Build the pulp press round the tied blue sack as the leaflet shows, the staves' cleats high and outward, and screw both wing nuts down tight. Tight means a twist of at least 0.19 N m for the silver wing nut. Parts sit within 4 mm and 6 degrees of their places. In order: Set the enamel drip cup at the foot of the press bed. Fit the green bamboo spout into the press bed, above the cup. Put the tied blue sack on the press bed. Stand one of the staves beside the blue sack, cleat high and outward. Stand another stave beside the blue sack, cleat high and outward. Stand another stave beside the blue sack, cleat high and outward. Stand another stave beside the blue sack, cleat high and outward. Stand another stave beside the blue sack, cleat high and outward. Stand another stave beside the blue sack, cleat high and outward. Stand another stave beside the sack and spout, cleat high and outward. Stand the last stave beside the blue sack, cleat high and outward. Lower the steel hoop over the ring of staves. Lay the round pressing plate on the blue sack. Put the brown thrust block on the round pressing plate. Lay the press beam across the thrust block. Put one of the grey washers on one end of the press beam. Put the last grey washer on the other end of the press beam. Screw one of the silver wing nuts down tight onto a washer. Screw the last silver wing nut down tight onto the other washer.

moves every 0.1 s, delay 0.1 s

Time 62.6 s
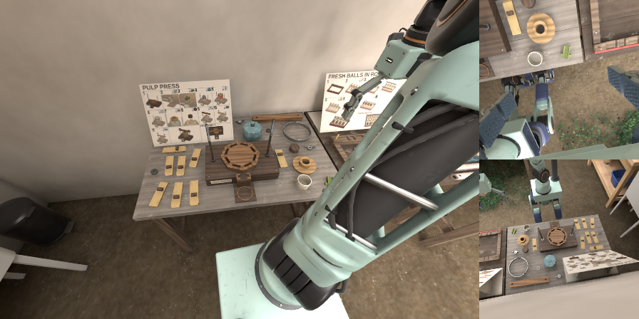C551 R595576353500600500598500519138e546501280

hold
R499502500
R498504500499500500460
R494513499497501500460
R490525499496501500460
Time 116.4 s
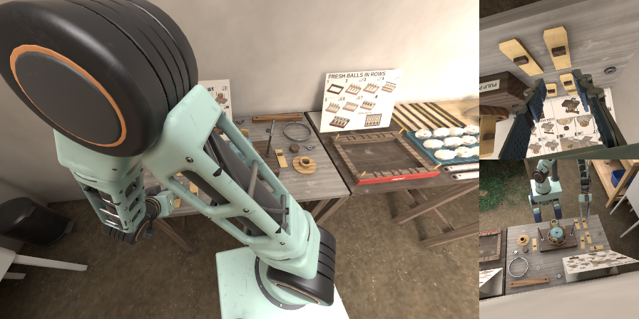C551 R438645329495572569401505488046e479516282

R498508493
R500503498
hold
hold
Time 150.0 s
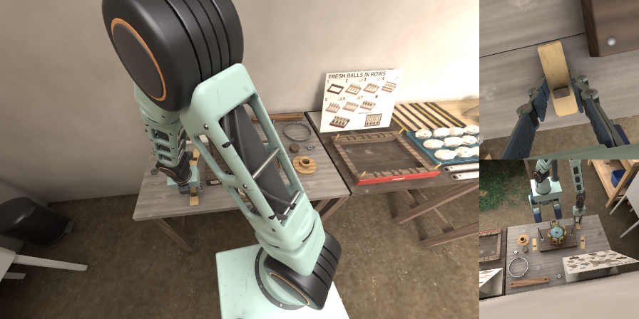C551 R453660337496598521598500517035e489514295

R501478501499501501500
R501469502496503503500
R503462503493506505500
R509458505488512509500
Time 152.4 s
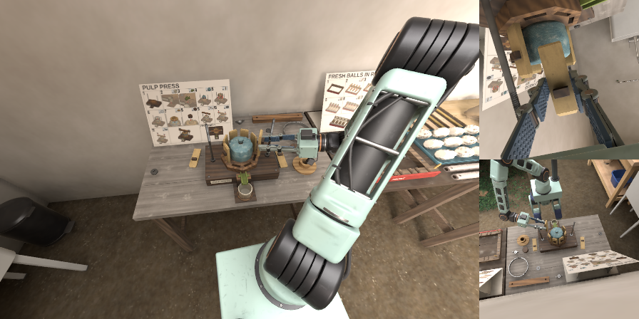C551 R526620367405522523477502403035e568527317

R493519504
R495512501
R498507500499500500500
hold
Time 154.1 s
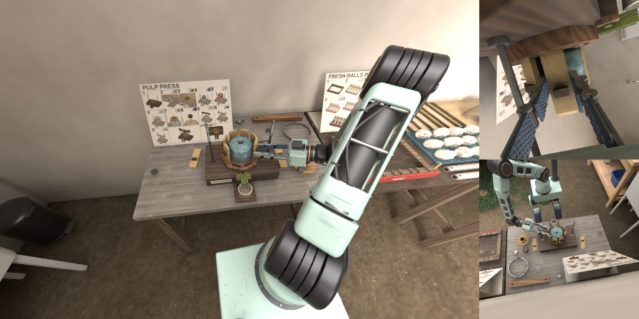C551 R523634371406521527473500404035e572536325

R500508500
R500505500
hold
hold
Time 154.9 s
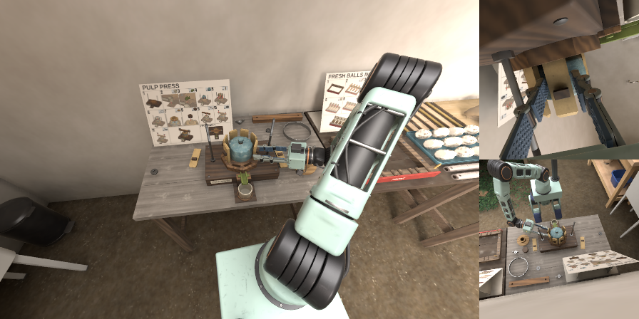C551 R523637370406521527473501404040e573540326

R501499500
R503498499
R506494496
R510490492
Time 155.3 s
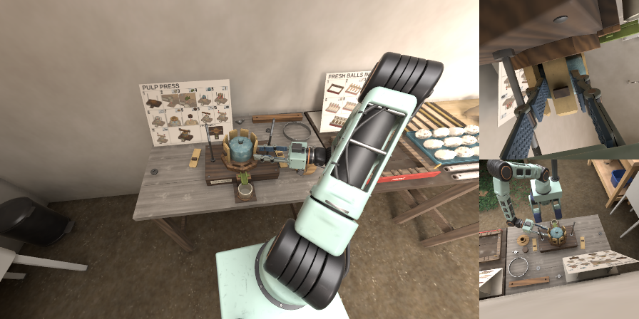C551 R524637370406521527473501404040e573540326

R512484488501499499506
R513477484501498497500
R507470482502496495500
R497464483503493492500
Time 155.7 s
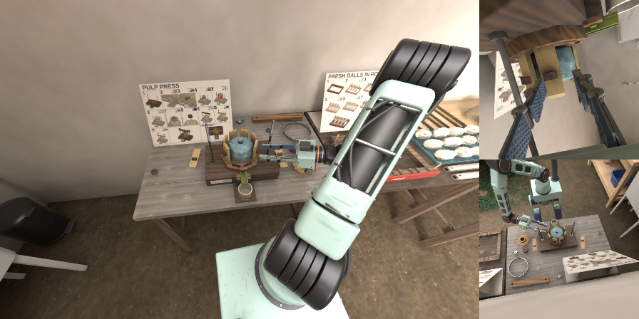C551 R528630365406523526474502404046e573533321

R485462487504490489500
R473461491505487486500
R464463495507484485500
R456465499508482485500
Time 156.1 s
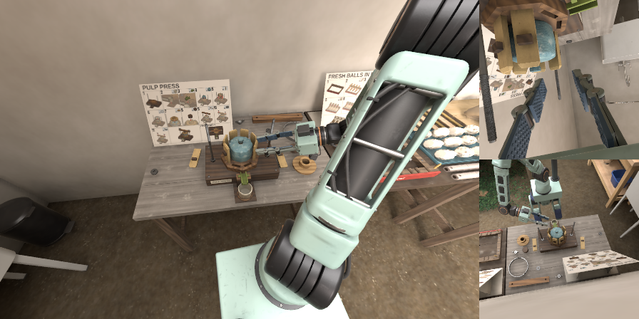C551 R520612359409540513491513401046e558515308

R452468504509482485500
R449470507510482485500
R449473508510483485500
R448475510511483486500
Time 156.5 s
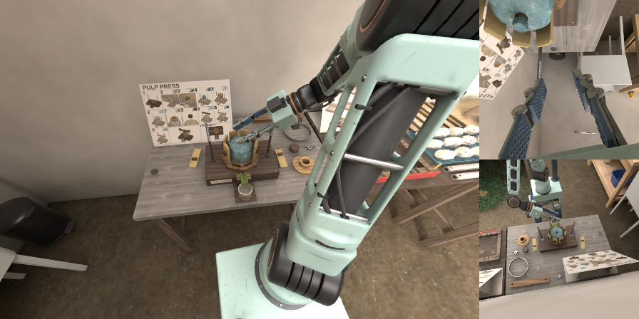C551 R499598361420560496523525406046e541505296

R447477512513484486500
R447479513514485486500
R446480513516486485500
R446483514518487485500
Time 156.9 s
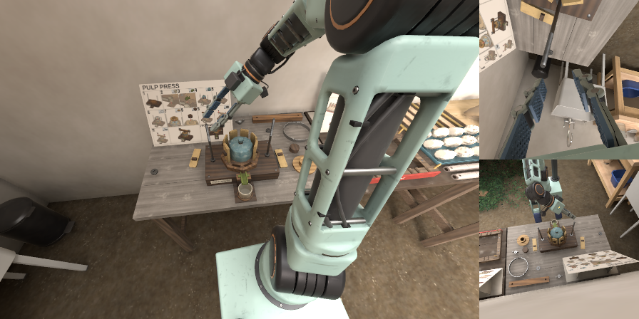C551 R479589365435575492548532418046e531502290

R445484514520488485500
R446487514521489485500
R446490513522491485500
R445493511523492485500
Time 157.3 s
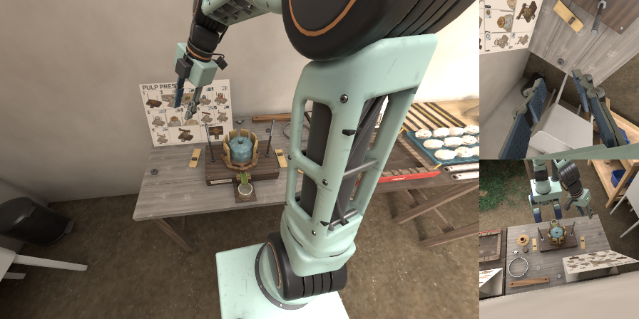C551 R453582372458590508572539443046e523502290

R444494509525492485500
R443497507525493486500
R444499504525494487500
R442502501526494487500
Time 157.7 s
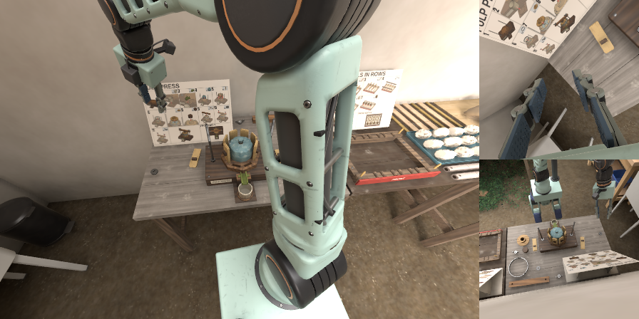C551 R428579375475590536586538465046e512504291

R442504497525495488500
R444506496524496489500
R448508495523496490500
R457510495519496492500
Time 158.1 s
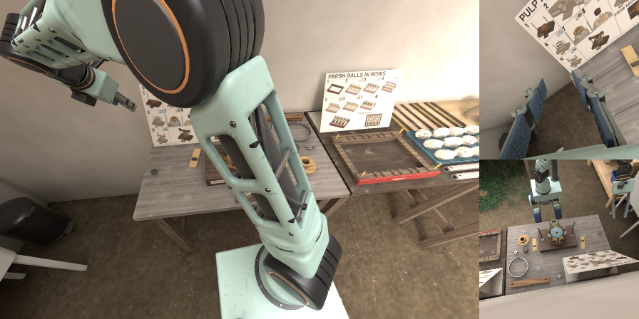C551 R403580374486575565594531485046e493510291

R470510496514497494500
R482508498509499497500
R491505499505500499500
R499502501502500499500
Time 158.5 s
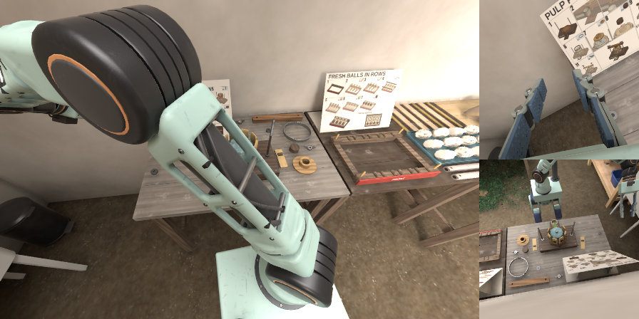C551 R390583372489563577596526493046e479518288

R501501501
hold
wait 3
B499498500
B498493499
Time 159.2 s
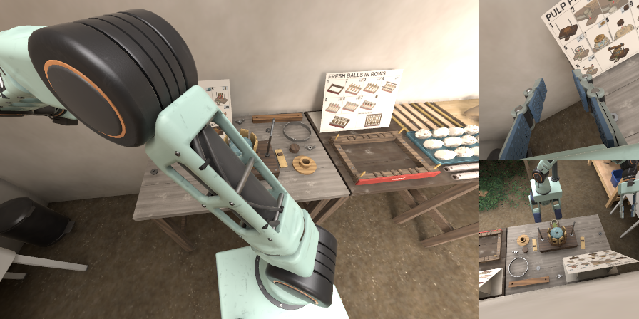C551 R390584372489563577597525493046e478519288

B497488498
R501500500 B496484497
B494480497
B493475496
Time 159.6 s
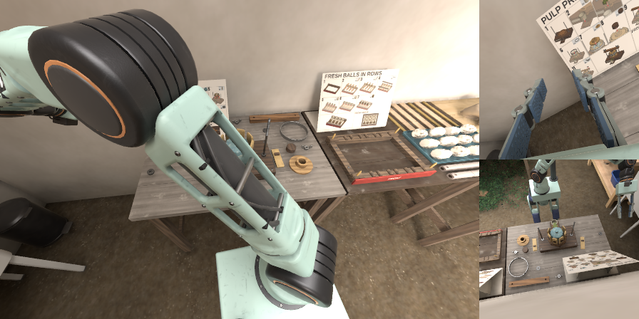C551 R390584372489563577597525493046e478519288

B492472496
B491469495
B490466495
B490465495
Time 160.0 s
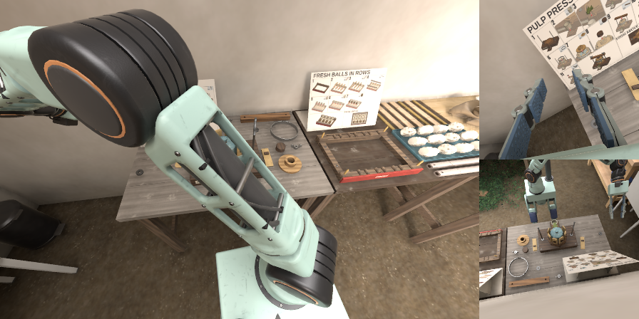C551 R390584372489563577597525493046e480519287

B490464495
B489463494
B489463494
B489464494
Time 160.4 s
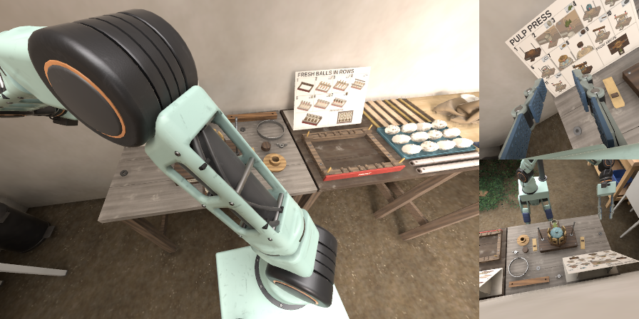C551 R390584372489563577597525493046e478519288

B490465495
B490467495
B491468495
B492472495
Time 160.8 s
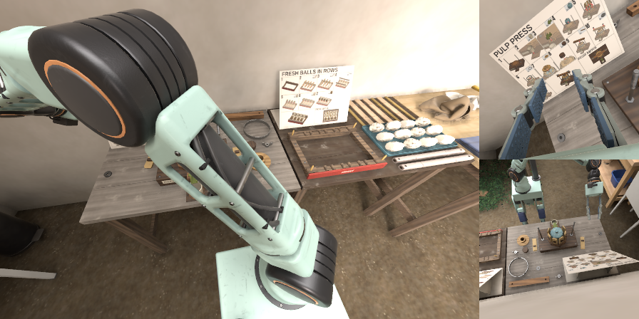C551 R390584372489563577597525493046e478519288

B493476496
B494479497
B495483498
B496488498
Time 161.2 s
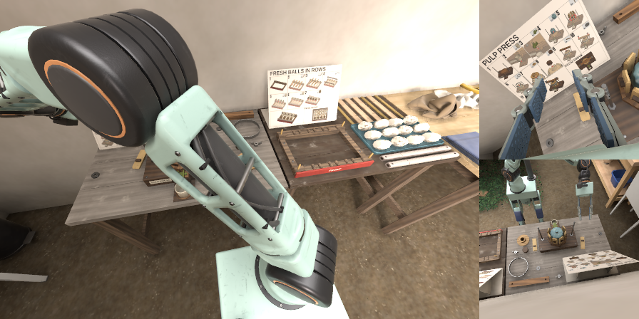C551 R390584372489563577596525493046e477518288

B498493499
hold
hold
hold
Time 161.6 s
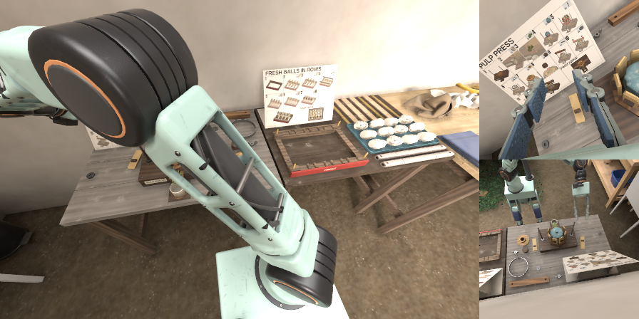C551 R390584372489563577596525493046e478518288

hold
R500501500
R496504499500500499500
R491509499501501498500
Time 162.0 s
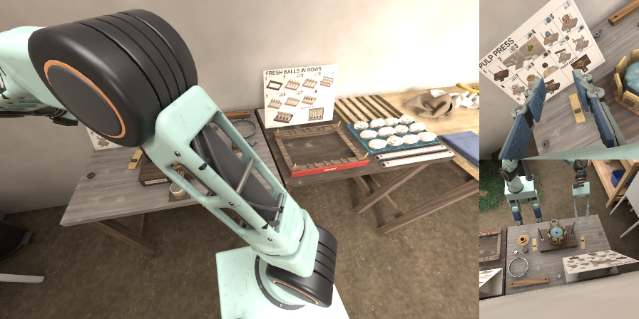C551 R390584372489563577597525493046e477519288

R485519498502501497500
R481530497503500495500
R480542496504499493500
R481550496504498491500
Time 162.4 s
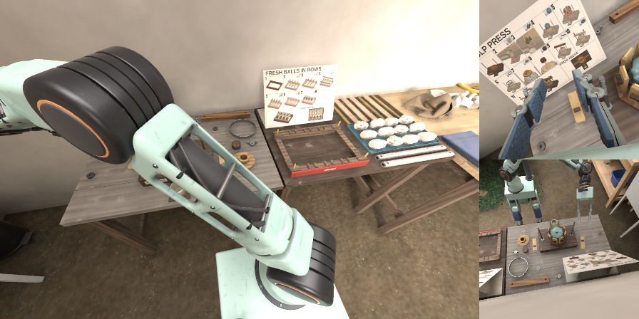C551 R383594371493561579598519493046e469526288

R485556497503496491500
R490556499503495492500
R493556502502496493500
R492557503500498494500
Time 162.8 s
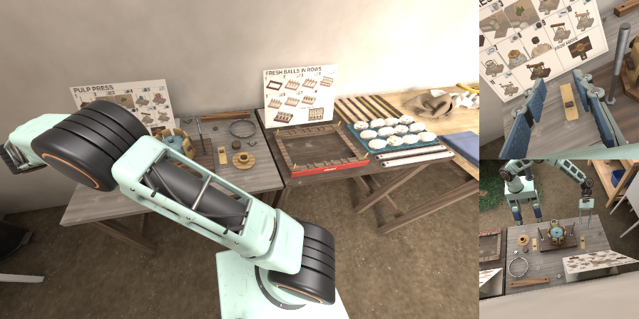C551 R377618370498558582600506499046e457541288

R493555504499499496500
R495552504499499498500
R496543503
R497535502500500499500
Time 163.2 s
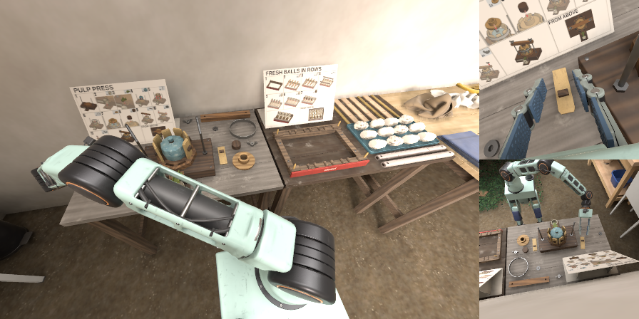C551 R375642372500559581600500500046e449557290

R498522501
R500514500
R500506500
hold
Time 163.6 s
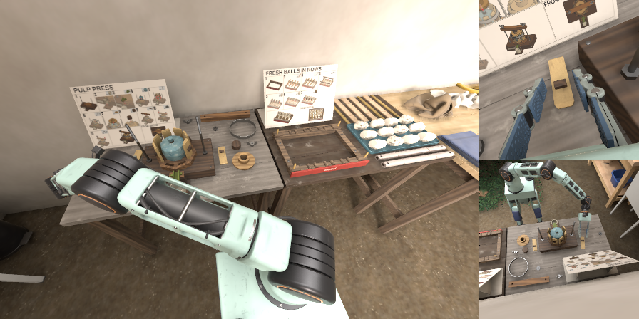C551 R374651372501558581600500499046e446566291

R500500500
hold
hold
R500502500
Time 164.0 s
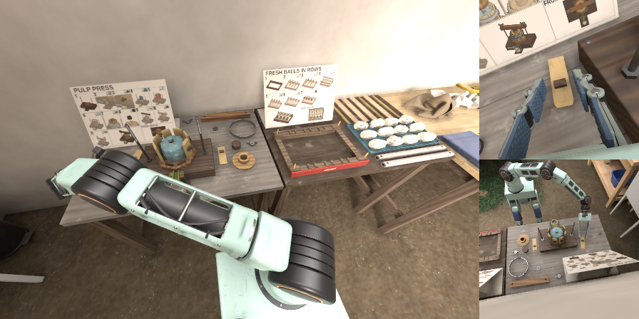C551 R374651372501558581600500500046e446567291

R499505500499500500500e501503504
R498511500e501508505
R499515500
R499517499
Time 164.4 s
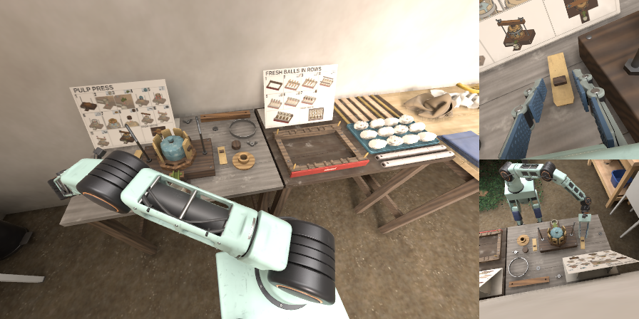C551 R374654372501559581600500500046e446568292

R499515500
R500512500
R500507500
hold
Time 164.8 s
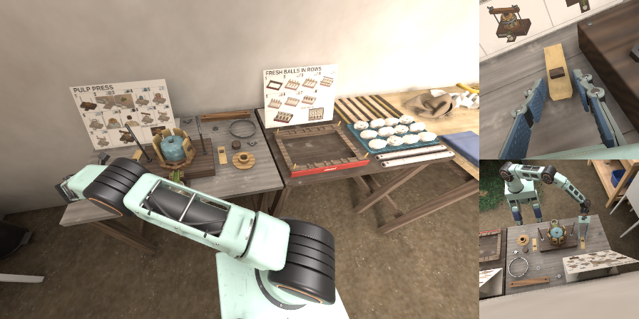C551 R374660372501559581600500499046e445573292

hold
R500500500500500501481
hold
hold
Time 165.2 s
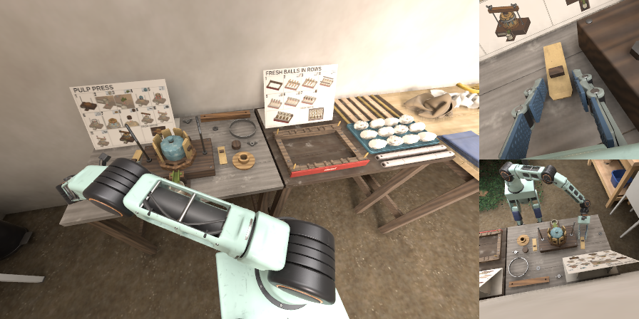C551 R374660372500559581600500499045e445574292

hold
hold
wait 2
R500500500500500500490
hold
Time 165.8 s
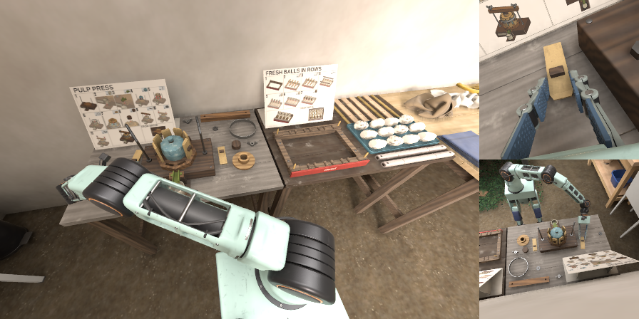C551 R374660372500559581600501499035e445574292

hold
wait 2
R500497500
R499492500500499499500
R498485499499498498500
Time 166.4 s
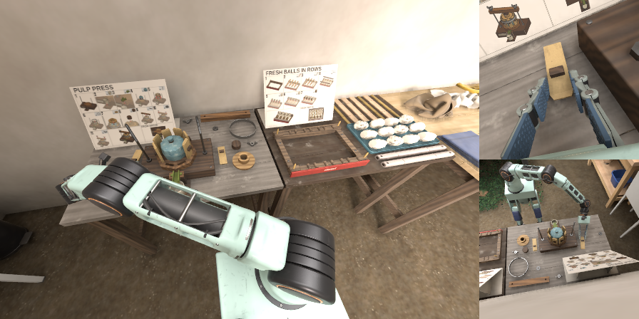C551 R374659372500559581600500500035e445573292

R497480499498496497500
R494474497496490493500
R490471495495484488500
R487469493493477484500
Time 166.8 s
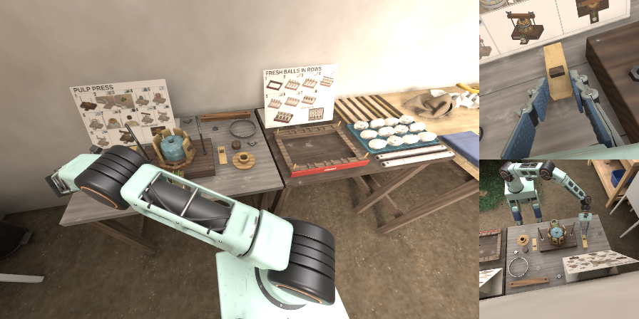C551 R372652371497562579600495508035e447565293

R485470490492471482500
R489470488493467481500
R493472486494464482500
R498472485496462483500
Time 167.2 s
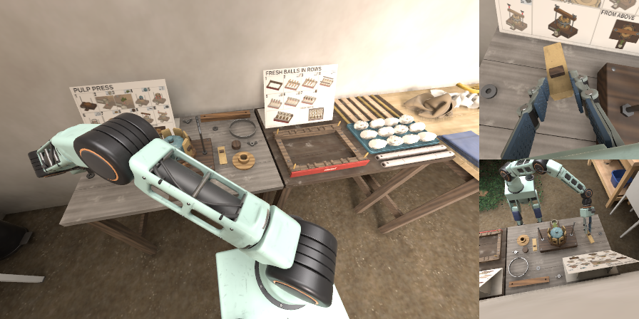C551 R366637366482573566579471554035e455551297

R505473484498462485500
R515476481500462487500e542461519
R524477480501462489500e549461519
R533479479503463491500e552462513
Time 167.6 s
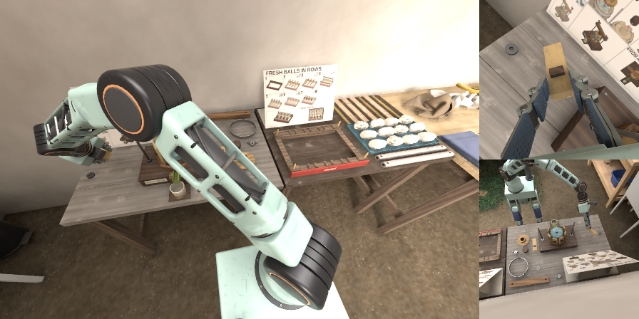C551 R370626359464579550529459586035e470535305

R539481479505464492500e554465508
R545484481508466492500e554468504
R549486484510467491500
R550488487513469490500
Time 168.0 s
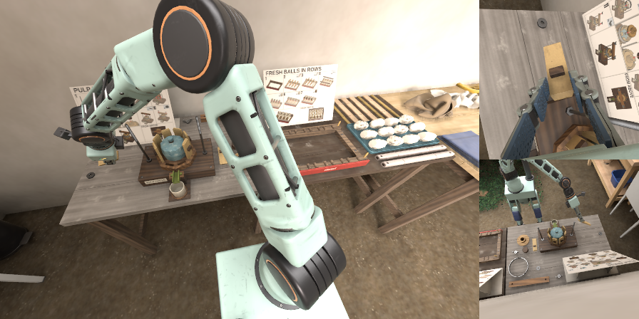C551 R387617350451579536478449583035e493519307

R550488490515470489500
R549489494516470488500
R548491499518470486500
R547491502520470484500
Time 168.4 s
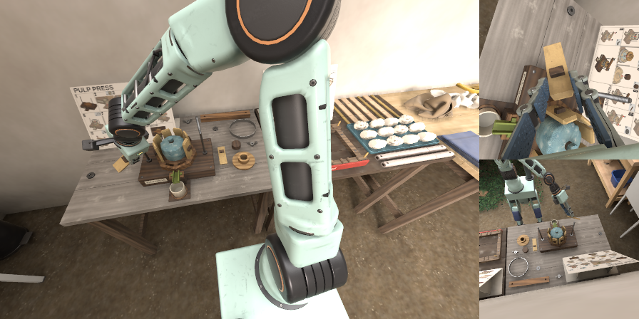C551 R406612347448579532442440555035e513509304

R543491504521472483500
R541492508522472481500
R538493510521473480500e524496491
R536494513521473479500
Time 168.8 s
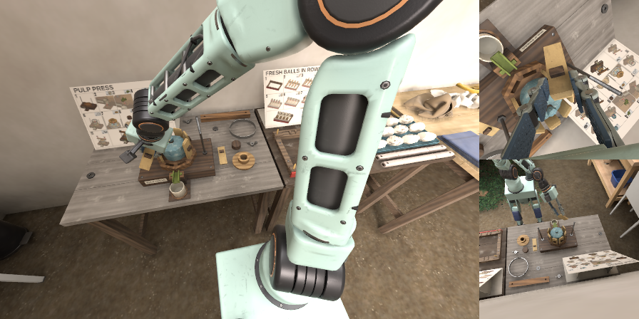C551 R425608348453581536414449504035e527504297

R533496515520474479500
R527500515518477480500
R521505515515481483500
R512513514511487487500
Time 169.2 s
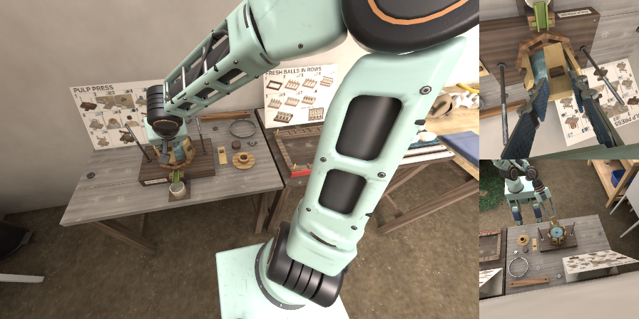C551 R440607355464581546412486455035e534503294

R505518513507491492500
R499518510503496496500
R498517507
R498512503
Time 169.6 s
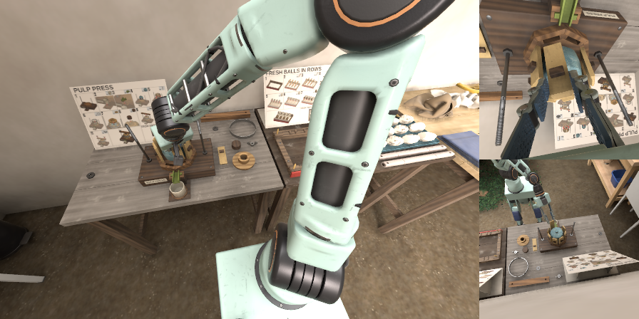C551 R442614360467581549417500445035e531505299

R499507501
hold
hold
hold
